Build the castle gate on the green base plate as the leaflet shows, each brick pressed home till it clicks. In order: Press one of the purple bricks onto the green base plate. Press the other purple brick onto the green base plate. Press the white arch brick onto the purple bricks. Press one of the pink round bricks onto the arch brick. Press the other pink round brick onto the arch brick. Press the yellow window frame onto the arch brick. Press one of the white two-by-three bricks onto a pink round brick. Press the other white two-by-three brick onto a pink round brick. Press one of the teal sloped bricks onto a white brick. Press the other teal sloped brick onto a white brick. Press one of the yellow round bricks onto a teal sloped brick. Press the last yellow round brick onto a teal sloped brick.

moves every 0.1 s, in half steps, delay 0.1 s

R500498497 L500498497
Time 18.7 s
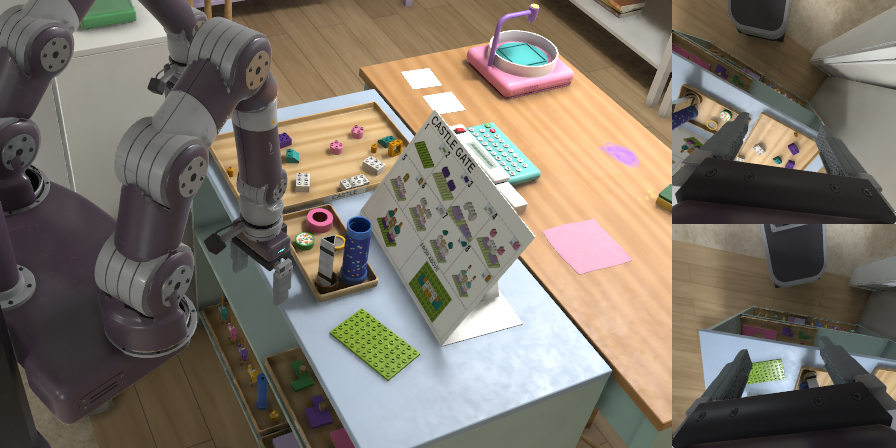C542 R491775504500600499428500569094e481650487 L450762597500600500428500569094e422654559

B500501498
B501502491
L498498499 B501503482
B502505473
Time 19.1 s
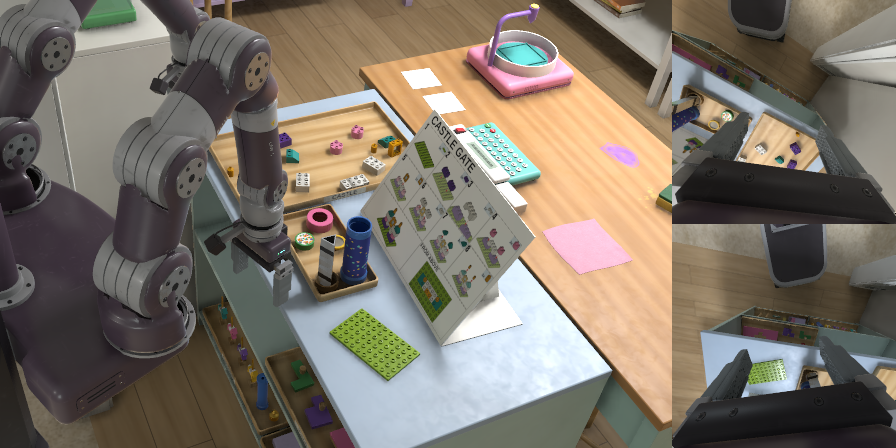C542 R492775502499600499430500571094e481650486 L453762597500600500429500571094e424654559

B503508465
B503509456
B504510449
B505512443
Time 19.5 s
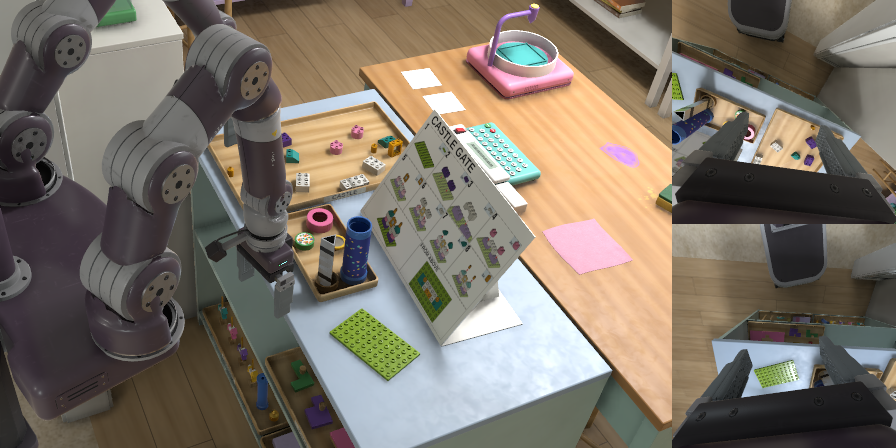C542 R494775496499600499440500580094e481650481 L467762594500600500439500579094e434654560

B505514437
B505514431
B506515426
B507516423
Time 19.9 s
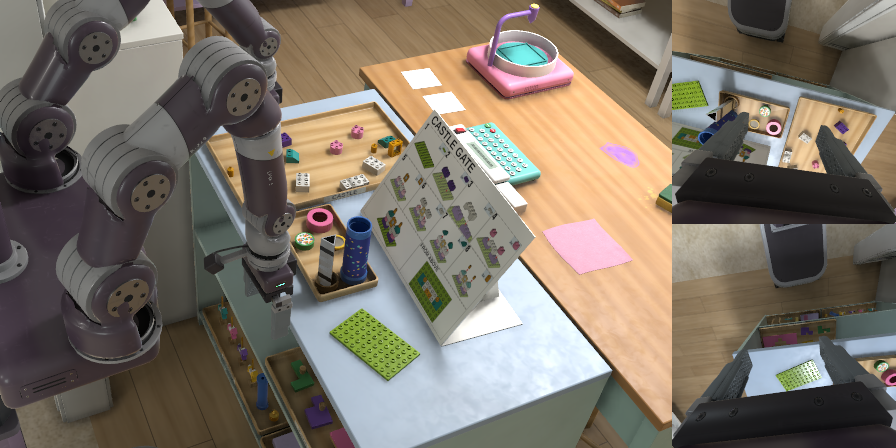C542 R495775484499600500457500590094e480650472 L489762586500600500457500590094e450654560

B507516422
B507516420
B507517419
B507517420
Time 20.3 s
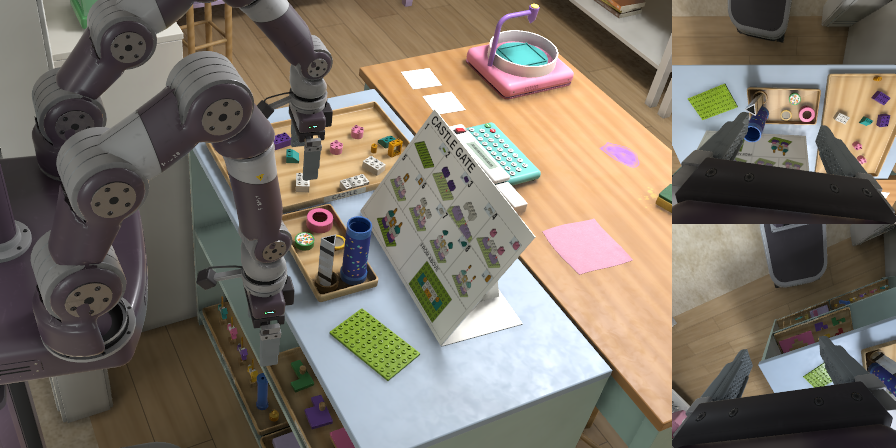C542 R493775471499600500481500598094e476650463 L513762571499600500480500598094e468654556

B506516422
B506515424
B506515428
B506514433
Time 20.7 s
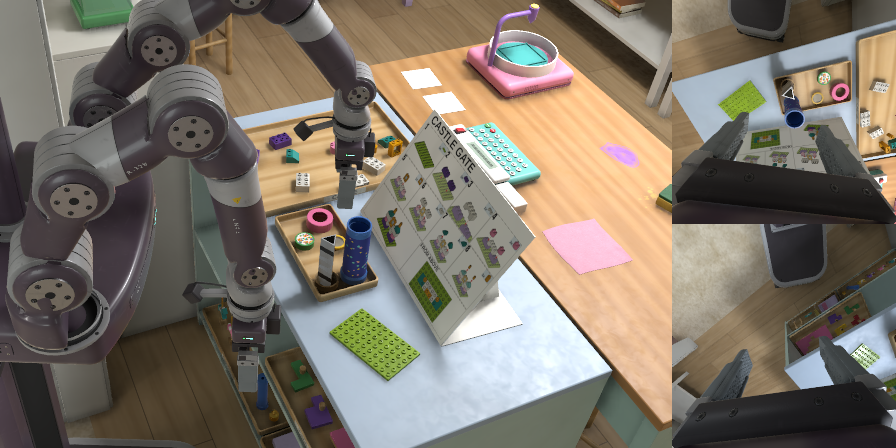C542 R489775459499600500504500600094e470650455 L531762552499600500504500600094e484654547

B505512438
B504511444
B504510452
B503509459
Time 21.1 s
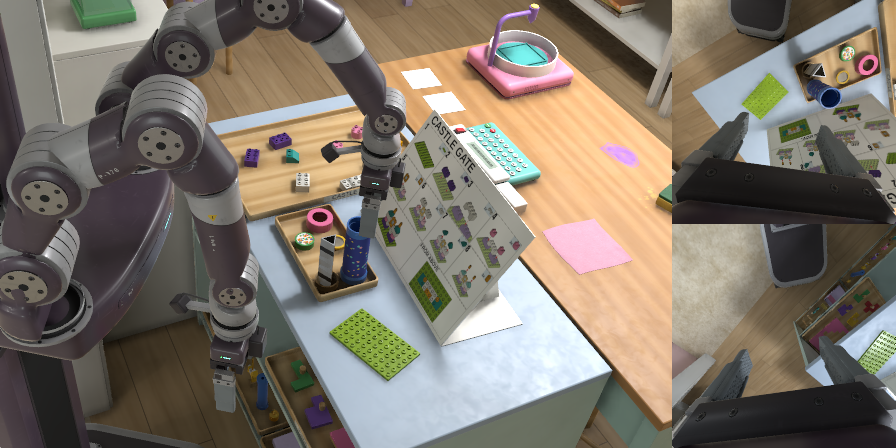C542 R484775451499600500521500598094e464650450 L541762535499600500521500598094e494654539

B502507467
B502505475
B502503484
B500502493
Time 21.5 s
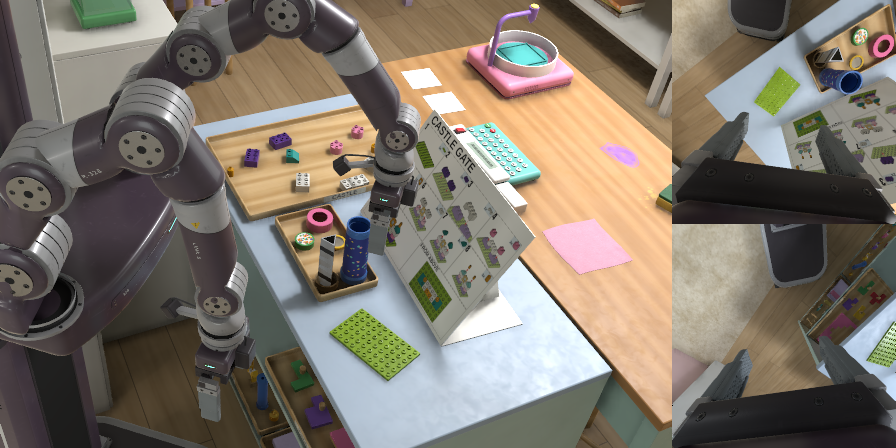C542 R481775447499600500529500596094e462650448 L545762526499600500528500596094e498654534

B498505491
B494513478
R497498504 B491523462
B488532448
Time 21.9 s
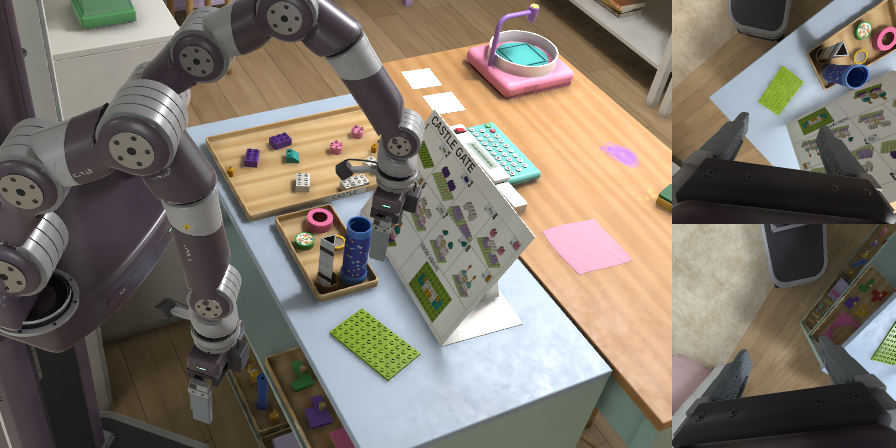C542 R476775448499600501535500594094e457650451 L546762522500600500535500594094e499653534

B486537438
B485539434
B485538436
B487535442
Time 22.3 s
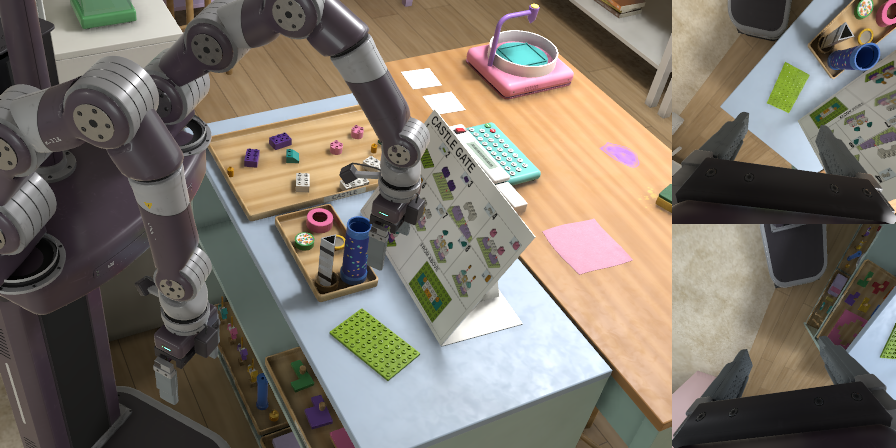C542 R466775455499600500551500586094e449650459 L547762517500600500550500587094e503654535

B489529453
B492519468
B496509484
hold
